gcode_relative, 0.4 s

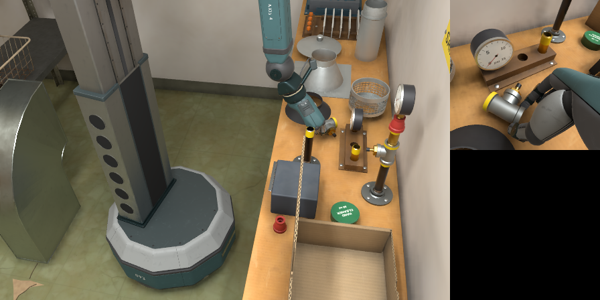R 585 42 23, 11 50 -86, 70 -65 -29, 16, tips 15 26 124, 15 68 125, 6 45 63. Base. Camera 757 -920 862, -32 64 -70, 91 40 -5

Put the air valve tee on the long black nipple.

G91 G1 X-11.1 Y-23.0 Z0.4 A-9.7 B9.3 C20.3 S0.1
